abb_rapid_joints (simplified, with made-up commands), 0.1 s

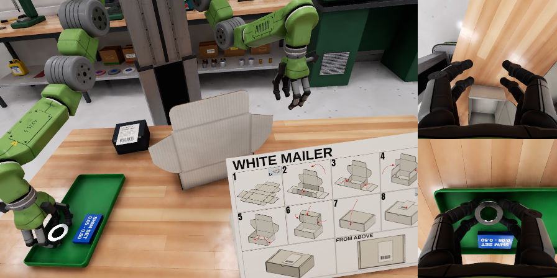R joints 37 30 9 41 151 96 -41, 492 -509 18, 0 0 -100, -90 43 0, 32, tips 19 -22 146, 18 26 146, -18 30 146, -18 -25 146. L joints 13 -18 53 79 116 152 -77, 440 282 171, -1 0 -100, 100 0 -1, 52, tips 19 34 147, 18 -34 146, -18 -34 146, -18 34 147. Torso joints 823. Base. Camera 999 -190 601, -74 23 -63, 38 92 -10
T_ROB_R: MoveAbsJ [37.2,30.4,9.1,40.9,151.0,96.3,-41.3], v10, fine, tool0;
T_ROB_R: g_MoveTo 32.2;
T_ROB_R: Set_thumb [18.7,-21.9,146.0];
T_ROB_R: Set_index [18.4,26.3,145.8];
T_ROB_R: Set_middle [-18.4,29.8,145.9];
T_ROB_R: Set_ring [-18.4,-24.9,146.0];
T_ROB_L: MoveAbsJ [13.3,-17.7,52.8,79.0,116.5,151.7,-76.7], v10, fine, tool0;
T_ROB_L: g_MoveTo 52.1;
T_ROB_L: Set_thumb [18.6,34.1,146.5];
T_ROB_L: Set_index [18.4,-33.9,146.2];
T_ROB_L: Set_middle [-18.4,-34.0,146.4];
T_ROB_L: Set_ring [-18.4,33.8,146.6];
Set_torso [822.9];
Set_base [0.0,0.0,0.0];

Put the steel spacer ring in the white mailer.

T_ROB_R: MoveAbsJ [37.2,28.9,10.6,42.4,150.2,98.2,-42.0], v60, fine, tool0;
T_ROB_R: g_MoveTo 17.2;
T_ROB_R: Set_thumb [18.4,-11.5,142.4];
T_ROB_R: Set_index [18.4,9.8,141.2];
T_ROB_R: Set_middle [-18.4,13.7,142.2];
T_ROB_R: Set_ring [-18.4,-8.6,141.4];
T_ROB_L: g_MoveTo 52.6;
T_ROB_L: Set_thumb [18.6,34.9,146.5];
T_ROB_L: Set_index [18.4,-34.2,146.2];
T_ROB_L: Set_middle [-18.4,-34.3,146.5];
T_ROB_L: Set_ring [-18.4,34.8,146.6];
Set_base [0.0,0.2,0.0];
